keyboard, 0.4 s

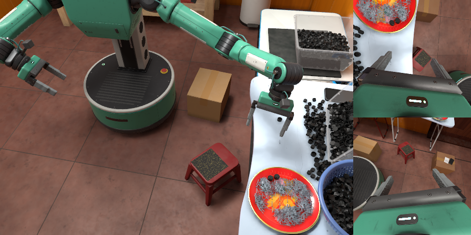R -479 687 744, 73 67 -13, 7 -26 -96, 110. L 273 804 599, -23 91 -33, -93 -10 37, 110. Camera 920, -4 77 63, 100 6 0

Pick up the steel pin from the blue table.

L> d36 f32 w2 i10 q4 l6
